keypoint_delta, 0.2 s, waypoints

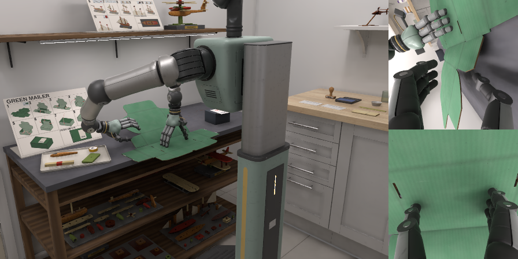R -105 606 1688, -1 100 0, -74 -1 -67, 126, tips 0 -76 145, 23 74 146, 0 74 146, -23 74 147. L -321 548 1663, 76 34 56, -49 86 15, 70, tips 0 48 145, 23 -39 147, 0 -39 147, -23 -39 147. Base. Camera 1423, 0 31 95, 100 1 0

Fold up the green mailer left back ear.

R501506502494501492505500506t500506503i500498501m500497501r500497501 L489500492500500495495518502t500490500i500503500m500503500r500504500 B500500500
